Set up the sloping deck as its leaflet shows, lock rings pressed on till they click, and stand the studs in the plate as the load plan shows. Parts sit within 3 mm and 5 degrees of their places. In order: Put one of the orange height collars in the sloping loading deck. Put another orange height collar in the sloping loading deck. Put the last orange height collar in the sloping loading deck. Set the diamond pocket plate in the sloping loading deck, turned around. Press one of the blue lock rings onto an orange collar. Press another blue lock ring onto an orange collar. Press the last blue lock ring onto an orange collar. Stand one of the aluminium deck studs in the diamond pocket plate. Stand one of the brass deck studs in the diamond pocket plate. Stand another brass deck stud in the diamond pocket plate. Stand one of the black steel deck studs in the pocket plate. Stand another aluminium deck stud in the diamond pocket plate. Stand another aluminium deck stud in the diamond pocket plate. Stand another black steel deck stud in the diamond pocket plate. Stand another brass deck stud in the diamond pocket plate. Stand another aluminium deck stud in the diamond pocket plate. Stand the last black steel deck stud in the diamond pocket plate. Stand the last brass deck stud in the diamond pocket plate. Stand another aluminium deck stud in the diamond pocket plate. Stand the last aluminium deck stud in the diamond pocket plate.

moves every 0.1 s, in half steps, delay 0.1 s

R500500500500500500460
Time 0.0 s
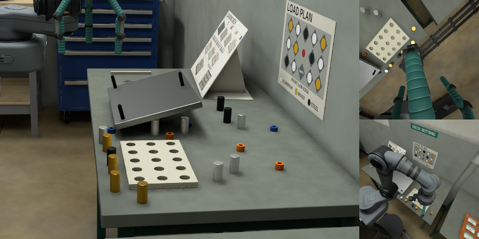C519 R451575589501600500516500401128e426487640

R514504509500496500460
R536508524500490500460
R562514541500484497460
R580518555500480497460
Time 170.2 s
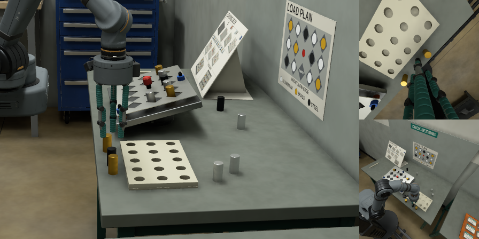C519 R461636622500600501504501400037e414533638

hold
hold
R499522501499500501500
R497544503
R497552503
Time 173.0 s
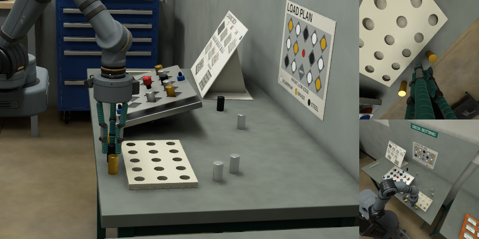C519 R461646624500600500504500400024e420536637

R516442586500500492500
R519452601500500492500
R521456603503500492500
R521458603505500490500
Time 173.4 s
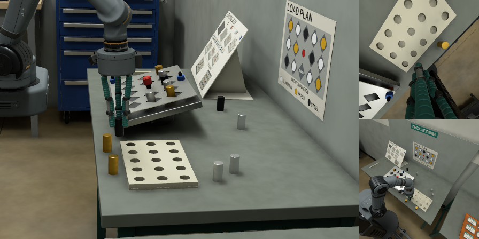C519 R464634642506600499504499400024e411530645

R519458604505500490500
R521458606503498492500
R521458606503498492500
R521458606502500490500
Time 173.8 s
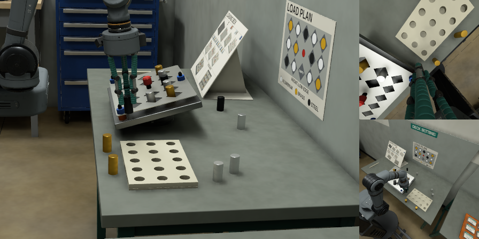C519 R468625664513599501504501400024e407527652

R519458604503500489500
R519456604503500489500
R521458603505500490500
R521468603503500492500
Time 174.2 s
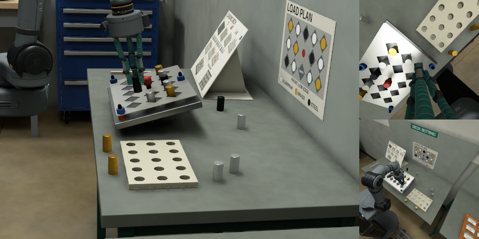C519 R472616686521598503504502400024e408527657

R523482596502498490500
R522512569
R520540536
R516548512
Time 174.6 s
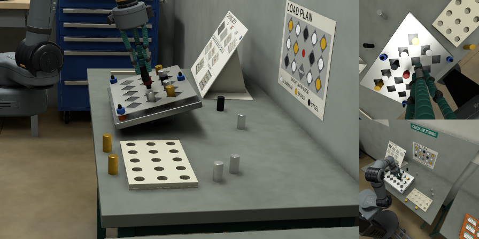C519 R477615703525597503504502400024e415527664

R510540502
R504522499501500499500
R500506497
hold
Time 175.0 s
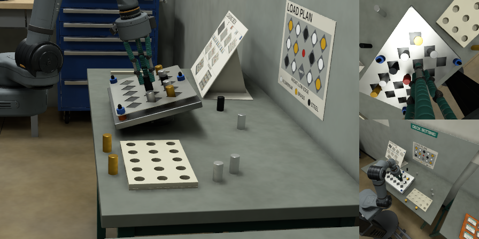C519 R479622704526596504504503400024e419528668

hold
hold
R501514499
R504526499501502501500
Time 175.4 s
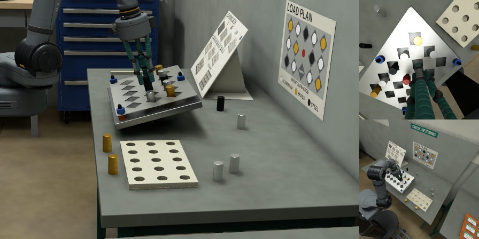C519 R479622704526596504504503400024e419528667

R504532499
R503528497
R501522499
R500516500500498500514
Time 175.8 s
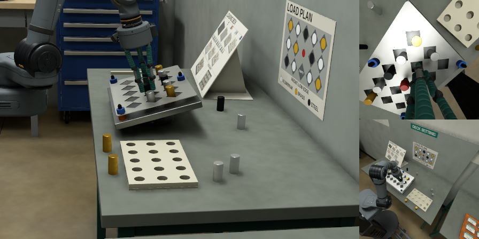C519 R480629704525597504503503400024e422529669

R499510501500500500510
hold
hold
hold
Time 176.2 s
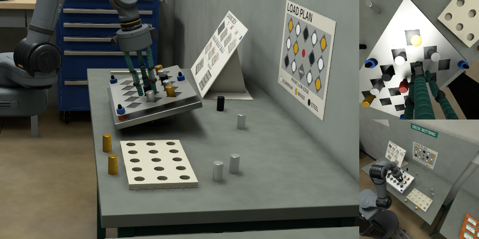C519 R480631704525597504503504400034e423529670

hold
R492466497
R484436488500500500504
R478438458500500503500
R478462425498500507500
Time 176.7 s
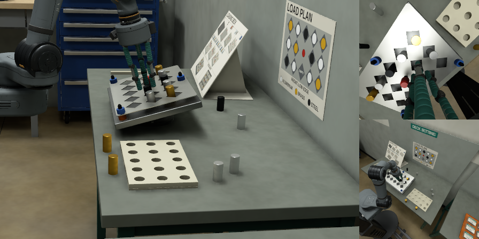C519 R478624703526597505504504400034e419528667

R482486403497500508500
R482502394498500510500
R482510392498500510500
R484510390498500510500
